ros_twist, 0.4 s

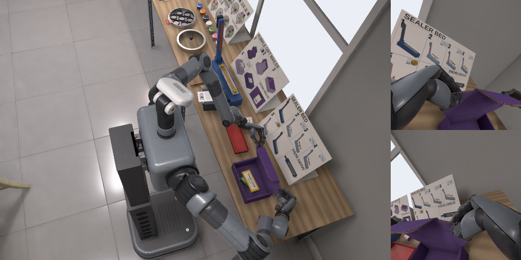R 570 -217 979, 5 88 -47, 100 -5 0, 0, tips 17 37 123, 24 52 124, 6 53 124, -13 52 121. L 574 58 975, 1 -93 -37, -100 -2 1, 0, tips 17 -36 124, 24 -51 124, 6 -51 125, -13 -52 121. Base. Camera -75 -574 2458, 20 47 -86, 96 -29 6

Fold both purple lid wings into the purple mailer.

right_twist: {linear: {x: -0.013, y: 0.002, z: 0.000}, angular: {x: 0.09, y: -0.01, z: -0.30}}
right_gripper: {position: 0.000}
right_thumb: {thumb_x: 0.000, thumb_y: 0.000, thumb_z: 0.000}
right_index: {index_x: 0.000, index_y: 0.000, index_z: 0.000}
right_middle: {middle_x: 0.000, middle_y: 0.000, middle_z: 0.000}
right_ring: {ring_x: 0.000, ring_y: 0.000, ring_z: 0.000}
left_twist: {linear: {x: -0.015, y: -0.004, z: 0.002}, angular: {x: -0.01, y: -0.01, z: 0.30}}
left_gripper: {position: 0.000}
left_thumb: {thumb_x: 0.000, thumb_y: 0.000, thumb_z: 0.000}
left_index: {index_x: 0.000, index_y: 0.000, index_z: 0.000}
left_middle: {middle_x: 0.000, middle_y: 0.000, middle_z: 0.000}
left_ring: {ring_x: 0.000, ring_y: 0.000, ring_z: 0.000}
cmd_vel: {linear: {x: 0.000, y: 0.000}, angular: {z: 0.000}}
